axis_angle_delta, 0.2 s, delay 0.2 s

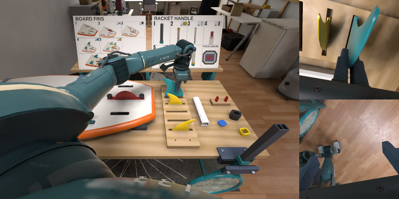R 424 -416 327, 0 0 -100, 0 -100 0, 110. L 600 281 84, 0 1 -100, 77 64 1, 5. Base. Head 39 43. Camera 94 52 507, 57 46 -68, 63 -78 0

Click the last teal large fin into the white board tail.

right position: 0.0 0.0 0.0
left position: -2.7 5.1 6.3; rotation: -0.01 0.01 1.00 23.8; gripper: 0.0
base: 0.0 0.0 0.0
